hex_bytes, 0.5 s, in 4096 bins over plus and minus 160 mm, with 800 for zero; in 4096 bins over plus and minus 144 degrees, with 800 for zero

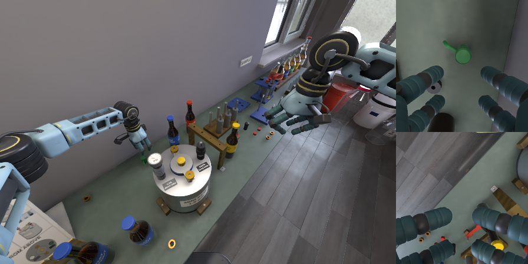R 260 300 301, 0 100 0, -100 0 2, 16, tips 18 -16 109, 19 17 109, -19 16 109, -19 -16 109. L -273 544 431, 0 100 -1, -74 1 67, 38, tips 19 27 131, 19 -27 131, -19 -27 131, -19 27 131. Base. Head 0 45. Camera 1371, 0 71 70, 100 0 0

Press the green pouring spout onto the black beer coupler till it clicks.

800800800800800800D948008008008008008008008008008008008008028038E6800800800A9D800800800800800800800800800800800800800800800800800
